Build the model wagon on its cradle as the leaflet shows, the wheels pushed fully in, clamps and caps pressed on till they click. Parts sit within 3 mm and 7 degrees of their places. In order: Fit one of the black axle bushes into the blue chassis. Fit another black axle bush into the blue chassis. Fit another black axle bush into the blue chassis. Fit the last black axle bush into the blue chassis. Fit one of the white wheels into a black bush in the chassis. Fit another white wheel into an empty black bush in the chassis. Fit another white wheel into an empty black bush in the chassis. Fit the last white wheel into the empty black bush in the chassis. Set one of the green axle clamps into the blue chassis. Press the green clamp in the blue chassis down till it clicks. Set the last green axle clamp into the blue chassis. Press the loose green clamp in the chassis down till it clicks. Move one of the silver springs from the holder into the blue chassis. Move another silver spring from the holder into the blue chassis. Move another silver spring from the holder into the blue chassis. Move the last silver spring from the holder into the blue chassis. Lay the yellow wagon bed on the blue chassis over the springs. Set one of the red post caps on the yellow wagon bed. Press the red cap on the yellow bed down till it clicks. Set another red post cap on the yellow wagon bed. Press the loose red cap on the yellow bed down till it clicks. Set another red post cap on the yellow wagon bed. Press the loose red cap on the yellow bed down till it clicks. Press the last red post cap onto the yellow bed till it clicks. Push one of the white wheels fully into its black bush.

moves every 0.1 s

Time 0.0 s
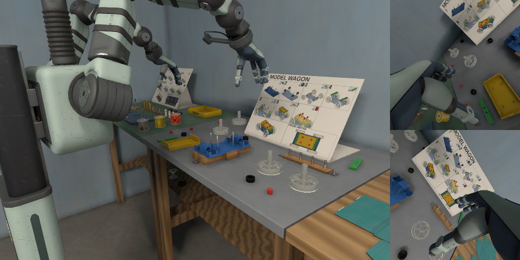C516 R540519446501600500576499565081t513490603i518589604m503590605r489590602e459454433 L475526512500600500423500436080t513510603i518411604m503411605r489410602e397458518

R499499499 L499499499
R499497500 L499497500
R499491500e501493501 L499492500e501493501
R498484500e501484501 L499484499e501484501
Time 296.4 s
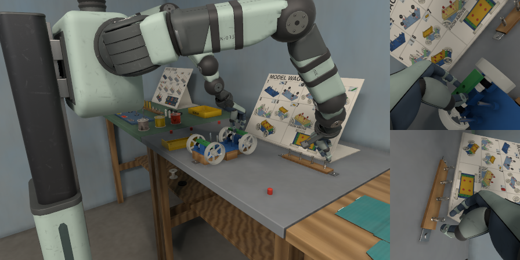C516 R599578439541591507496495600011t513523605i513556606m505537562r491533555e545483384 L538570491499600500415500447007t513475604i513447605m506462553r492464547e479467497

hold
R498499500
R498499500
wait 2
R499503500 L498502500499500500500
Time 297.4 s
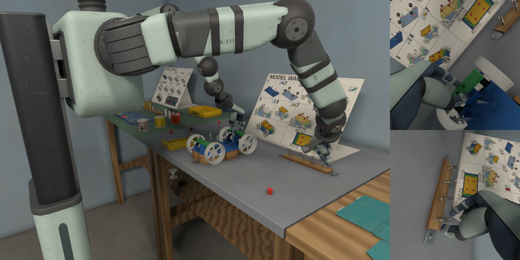C516 R599582440541591507495495600011t513523605i513556606m505537562r491533555e545486385 L538571491499600499415499448007t513475604i513447605m506462553r492464547e479468498

R499503500
hold
hold
hold
L499500501
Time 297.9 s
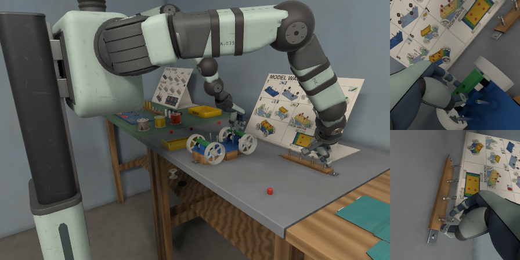C516 R599583440541591507495495600011t513523605i513556606m505537562r491533555e545487385 L538571491499600499415499448007t513475604i513447605m506462553r492464547e479468498

L499500501500499499500
L498501501
L498503500
L498504500
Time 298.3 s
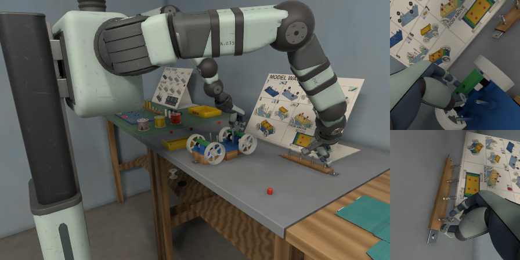C516 R599583440541591507495495600011t513523605i513556606m505537562r491533555e545487385 L538572491500600499415499447007t513475604i513447605m506462553r492464547e479469498

L499504500
L499503501
hold
hold
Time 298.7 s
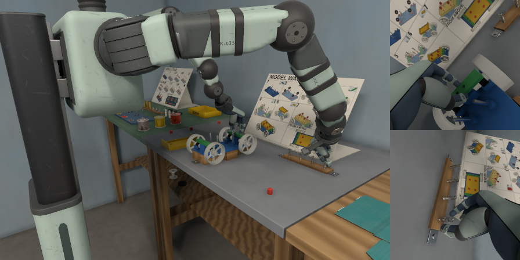C516 R599583440541591507495495600011t513523605i513556606m505537562r491533555e545487385 L538573491500600499415499447007t513475604i513447605m506462553r492464547e480470498

hold
Lt501495499i501505499
Lt500501500i500501500
L498499500i500499500
L498497500
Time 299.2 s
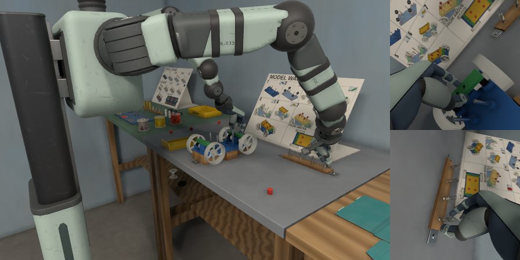C516 R599583440541591507495495600011t513523605i513556606m505537562r491533555e545487385 L538573491500600499415499447009t513476604i513446605m506462553r492464547e480470498

L499493500t500501500i500499500
L497490499i500499500
L490492494t500505500i500495500
L484497489t500505500i500494500m500501504r500501504
